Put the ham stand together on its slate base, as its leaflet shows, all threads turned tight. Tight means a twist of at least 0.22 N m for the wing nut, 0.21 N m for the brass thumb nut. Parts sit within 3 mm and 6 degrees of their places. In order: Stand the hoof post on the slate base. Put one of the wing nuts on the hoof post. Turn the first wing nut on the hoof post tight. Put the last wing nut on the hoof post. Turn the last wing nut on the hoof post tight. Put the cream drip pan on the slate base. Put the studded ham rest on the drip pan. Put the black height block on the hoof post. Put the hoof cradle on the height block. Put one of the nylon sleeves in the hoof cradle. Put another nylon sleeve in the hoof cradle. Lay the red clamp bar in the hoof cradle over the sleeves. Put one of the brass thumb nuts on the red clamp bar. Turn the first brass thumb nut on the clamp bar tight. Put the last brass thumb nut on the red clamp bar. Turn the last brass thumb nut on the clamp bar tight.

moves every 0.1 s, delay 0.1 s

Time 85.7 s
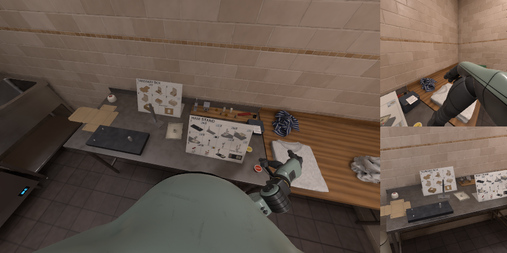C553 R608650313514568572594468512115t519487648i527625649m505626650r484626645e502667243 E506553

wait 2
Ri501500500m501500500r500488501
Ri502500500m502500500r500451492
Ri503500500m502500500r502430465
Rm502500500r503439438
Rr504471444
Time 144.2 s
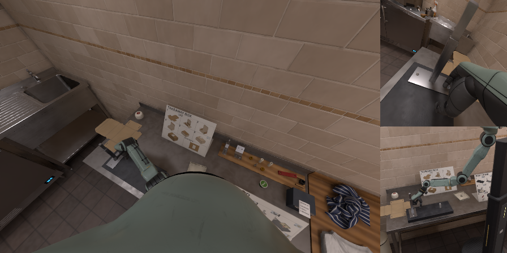C553 R376724349490599486421501561028t519525649i519592650m508553589r487548580e466653280 E506553

R490499499i500496500
R490500501
R491501502i500498500
R493502502
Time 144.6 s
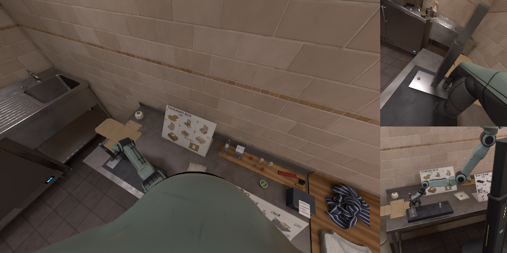C553 R371724349490599486421501561027t519525649i519588650m508553589r487548580e463651282 E506553

R497502504
R499500507
R500500509
R500500510
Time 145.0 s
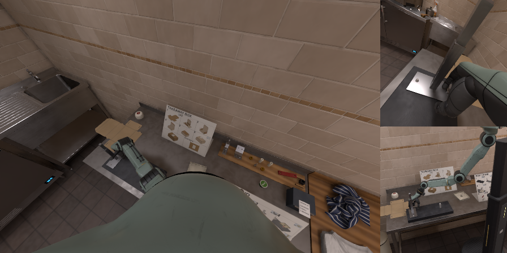C553 R369724351490599486421501561025t519525649i520585650m508553589r487548580e461649284 E506553

R500500511i498504500
R500501513i498507500
R502501513i497510501
Ri496514502
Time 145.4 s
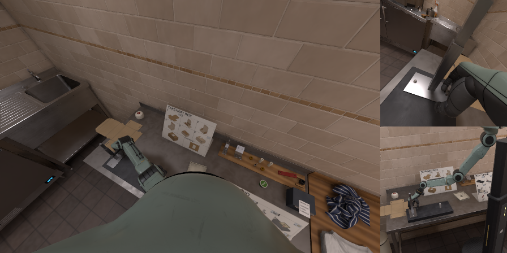C553 R369725353490598486420501560021t519525649i522578648m508553589r487548580e459647288 E506553

Ri495517502
Ri494518501
Ri494519501
R503501512i493520501
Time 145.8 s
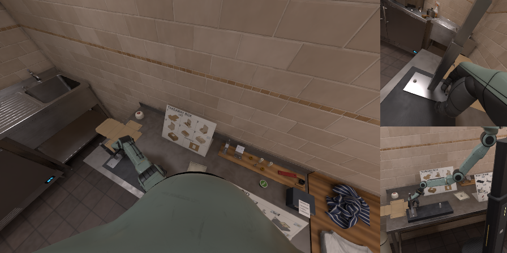C553 R369724354490599486420500559022t519525649i522580649m508553589r487548580e459646288 E506553

R504500514i492521500
R505500515i491522500
R506501517i491522500
R506500518i490523499
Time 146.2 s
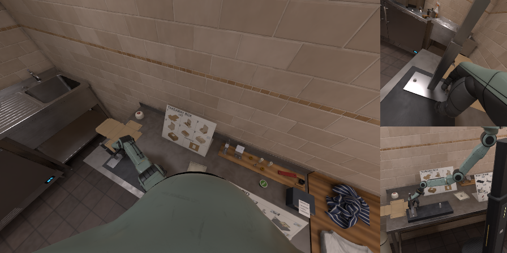C553 R370724354490598486419500559023t519525649i522583650m508553589r487548580e459646289 E506553

Ri490523499
R505501517i489523499
R505500518i489523498
Ri488524498
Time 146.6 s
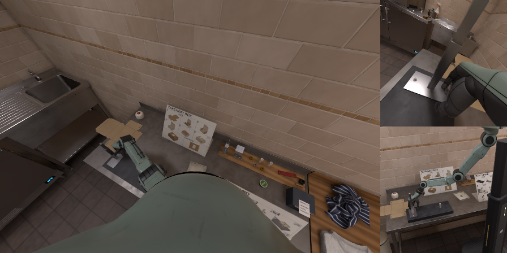C553 R370725355490598486418500558025t519525649i521585650m508553589r487548580e459646290 E506553

hold
R504500517t500502500i493512500
R503500513t500505500i497502500
R502499508t501509499i499495499m500500497r500500497
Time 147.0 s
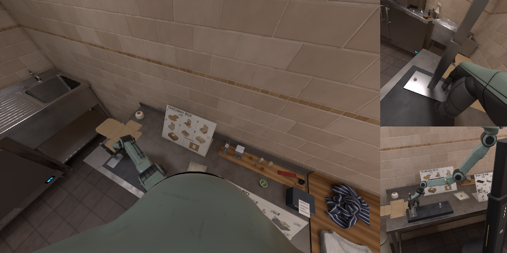C553 R370725354490598486418500558024t519526649i521585650m508553589r487548580e460646290 E506553

R502498503t500500499i498502500m500500501r499500500
R502496498t500497500r500500501
R502488497i496506501
R503479499i497504501
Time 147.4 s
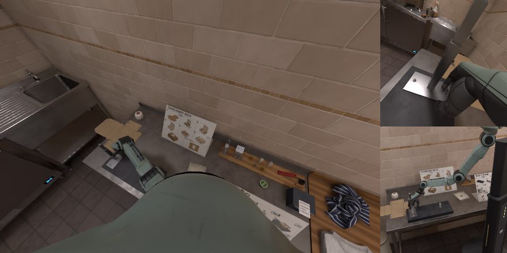C553 R370723351490599486420501560022t519528648i520584650m508553590r486548580e461648285 E506553

R510478501501506500500i498503500
R521482503501511500500i500499500
R531489505501514501500
R538495506502517501500
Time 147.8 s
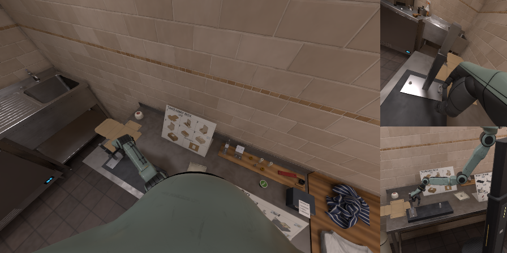C553 R376714353488599489427499569024t519526649i519587650m508553590r487548580e466653280 E506553

R542499506502519501500
R543499505502519502500
R544498505502519502500
R544498504502518502500
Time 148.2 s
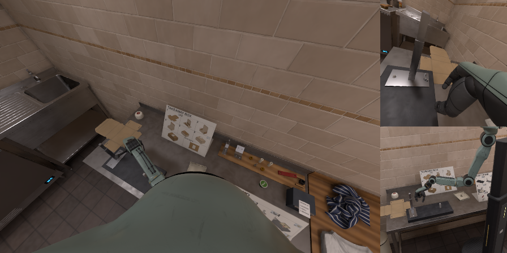C553 R394713355483598496450495586024t519526649i519586650m508553590r487548580e477660270 E506553

R543497502502518502500
R543497501502519501500
R544496500502519501500
R544496500502519501500
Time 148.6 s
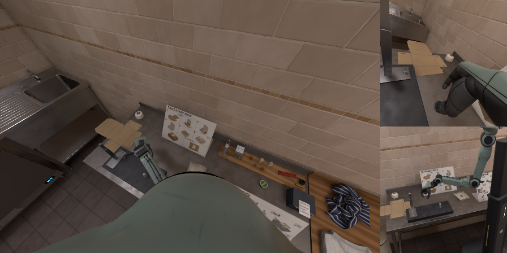C553 R412711357479598504476491597024t519526649i519586650m508553590r487548580e488664260 E506553

R544497501502518501500
R543497501501518500500
R543497501501519500500
R543497502501519500500
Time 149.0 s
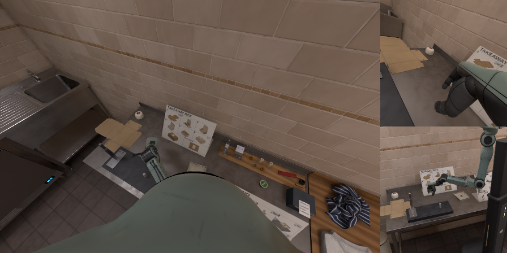C553 R431709357480597512503488599024t519526649i519586650m508553590r487548580e495666251 E506553

R543498501501519500500
R543497501501519500500
R543497502501519500500
R543498502501519499500
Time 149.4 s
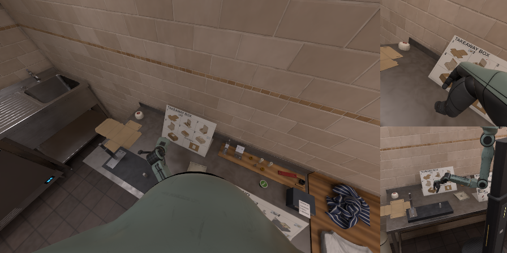C553 R451708358483597519532487594024t519526649i519586650m508553590r487548580e500667245 E506553

R542497502501519499500
R543496502501519500500
R543496502501519500500
R544497501501519500500
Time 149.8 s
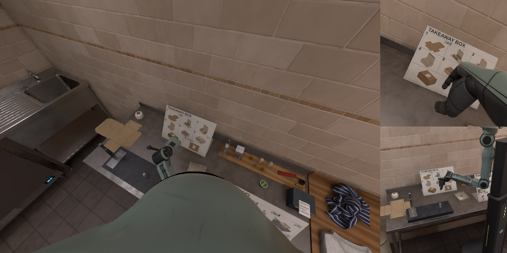C553 R470706359488596525557486581024t519526649i519586650m508553590r487548580e502667242 E506553

R544496501502519500500
R544496500502519500500
R543496500501519501500
R543497500501520501500
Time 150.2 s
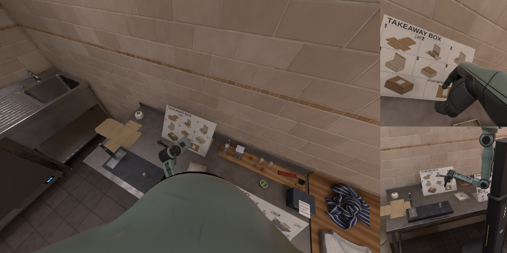C553 R489704359494595530577486562024t519526649i519586650m508553590r487548580e502667241 E506553

R543497500501520500500
R543498499501519500500
R543498499501519500500
R542499499500519501500
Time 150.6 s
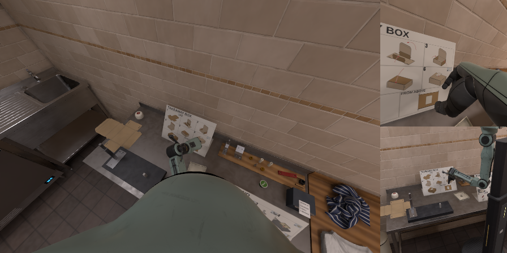C553 R508703359501595532592487537024t519526649i519586650m508553590r487548580e501667243 E506553

R541500500499519501500
R540500501499519500500
R540501501499519500500
R540501501498519501500
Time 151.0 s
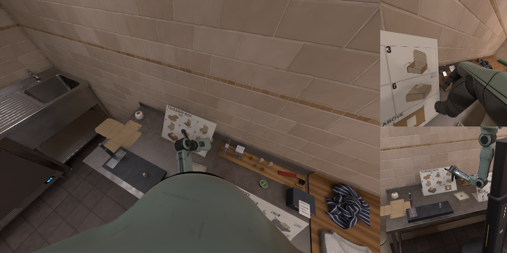C553 R526703359508595531599489509024t519526649i519586650m508553590r487548580e500666249 E506553

R539500501497519501500
R538500501497519500500
R538500502498519500500
R539500502498519501500
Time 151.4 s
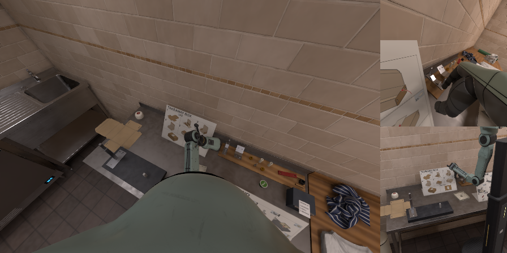C553 R543703359514596524598491481024t519526649i519586650m508553590r487548580e501665260 E506553

R539499500497519501500
R540499499497519501500
R541499498498519500500
R542500496499518500500
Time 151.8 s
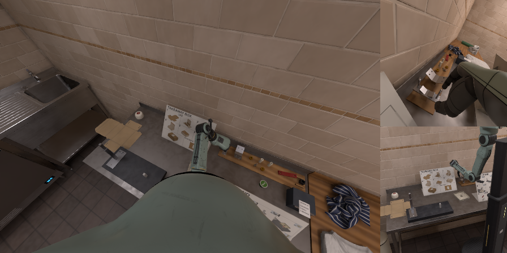C553 R561703359518597517589492454024t519526649i519586650m508553590r487548580e506662274 E506553

R543501494499518500500
R544502491500519500500
R546505487501519499500
R546509482502518498500
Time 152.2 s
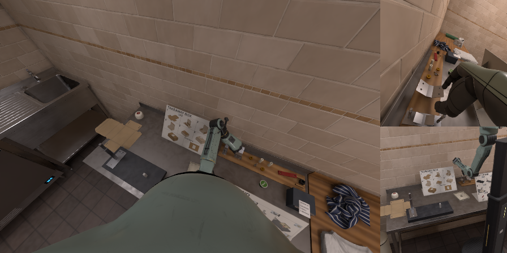C553 R581704355521597511572492431024t519526649i519586650m508553590r487548580e514657285 E506553

R545513479503517498500
R544515476504516498500
R541518473505516497500
R538521472506515496500
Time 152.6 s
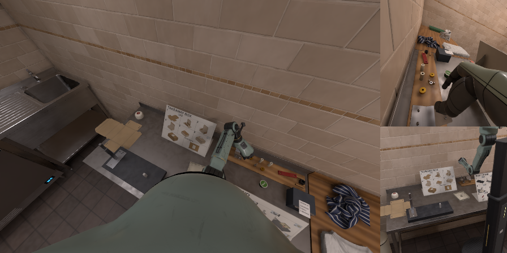C553 R601710345526596510551495414024t519526649i519586650m508553590r487548580e524653288 E506553

R533522471506514496500
R527521474505512497500
R518518483503507498500
R510514492502503499500
